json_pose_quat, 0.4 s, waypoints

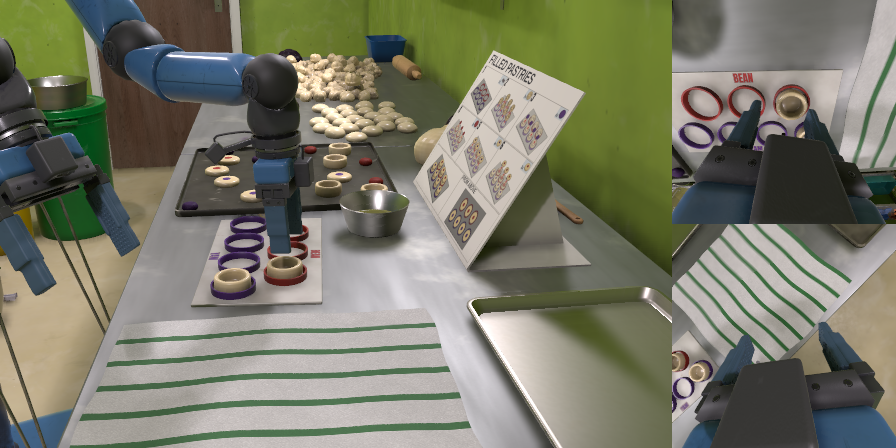R 394 -479 171, 50 -27 -82, -48 -88 0, 94. L 553 -158 65, 6 -1 -100, -13 -99 1, 63. Base. Camera 681 -1099 456, -5 93 -37, 100 5 -1
{"right": {"position": [0.394, -0.479, 0.171], "rotation": [0.073, 0.925, -0.236, 0.287], "gripper": 0.094}, "left": {"position": [0.553, -0.158, 0.065], "rotation": [0.004, 0.998, -0.063, 0.031], "gripper": 0.063}, "base": [0.000, 0.000, 0.000]}

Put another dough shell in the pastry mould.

{"right": {"position": [0.395, -0.478, 0.171]}, "left": {"position": [0.568, -0.008, 0.091], "rotation": [0.004, 0.998, -0.062, 0.030]}}
